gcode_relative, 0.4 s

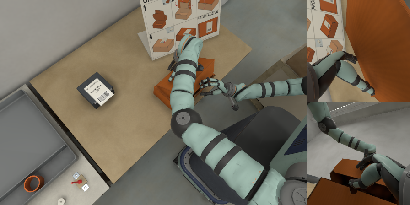R 392 -3 121, 54 80 -26, 41 1 91, 39, tips 13 15 104, 18 64 105, 3 69 104. L 543 37 108, -4 60 -80, -49 68 54, 81, tips 13 10 103, 17 -90 104, 3 -89 105. Base. Camera 329 402 858, 21 -27 -94, -69 -72 5

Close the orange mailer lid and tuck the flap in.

T1 G91 G1 X-0.4 Y0.6 Z-6.0 A0.0 B4.3 C-0.2 S35.4
T1 M100 (middle) 0.8 -2.7 0.6
T2 M100 (index) 0.3 1.0 0.0
